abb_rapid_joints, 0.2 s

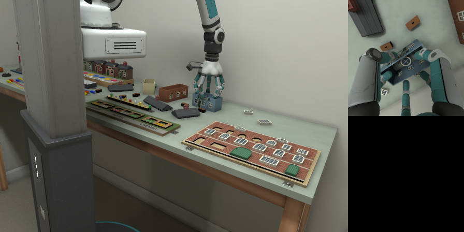R joints 0 47 105 0 28 -10, 572 -2 916, 0 0 -100, 99 16 0, 72, tips 0 -44 146, 42 -14 147, 26 36 147, -26 36 147, -42 -14 147. Torso joints 829. Base. Camera -316 -819 1244, 61 71 -35, 77 -63 6
MoveAbsJ [0.4,47.2,104.8,0.1,27.8,-9.6], vmax, fine, tool0;
g_MoveTo 72.2;
Set_thumb [0.0,-44.0,146.5];
Set_index [42.3,-13.9,147.0];
Set_middle [25.9,35.8,146.8];
Set_ring [-25.7,35.8,146.5];
Set_little [-42.1,-13.7,146.5];
Set_torso [829.2];
Set_base [0.0,0.0,0.0];

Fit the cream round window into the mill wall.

MoveAbsJ [0.3,48.2,104.4,0.1,27.1,-9.6], vmax, fine, tool0;
g_MoveTo 62.2;
Set_thumb [0.0,-39.0,146.5];
Set_index [37.1,-11.8,147.0];
Set_middle [22.9,30.9,146.8];
Set_ring [-22.8,31.8,146.5];
Set_little [-37.1,-12.7,146.5];
Set_base [0.1,-0.1,0.0];
